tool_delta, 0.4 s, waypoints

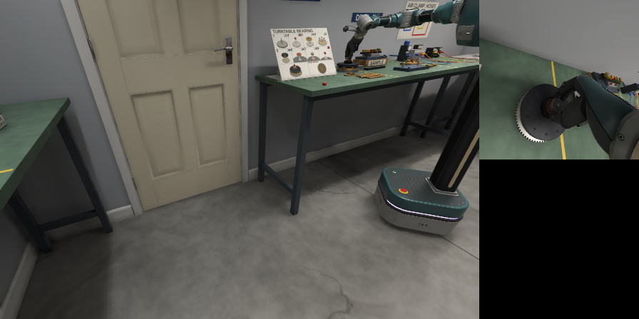R 740 162 1655, 1 100 1, 7 -1 100, 27, tips 15 25 124, 25 67 126, 6 67 126, -10 42 56, -22 42 51. Base. Camera 1100, -1 50 87, 100 2 0

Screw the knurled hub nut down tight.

R499501500501500405510t499495500i500506500m500506500r500500501l501499502 B500500500
